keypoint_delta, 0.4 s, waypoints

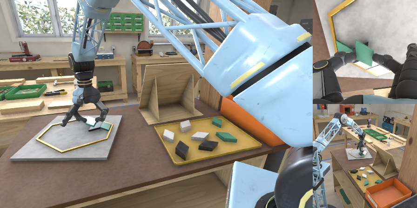R -308 392 703, 0 100 -1, -100 0 -4, 38, tips 0 -33 158, 30 114 166, 0 29 160, -30 118 163. Base. Camera 1329, 0 39 92, 100 -1 0

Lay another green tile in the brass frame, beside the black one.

R465510509483500501513500503t500502500i500500500m500497498r500501500 B500500500
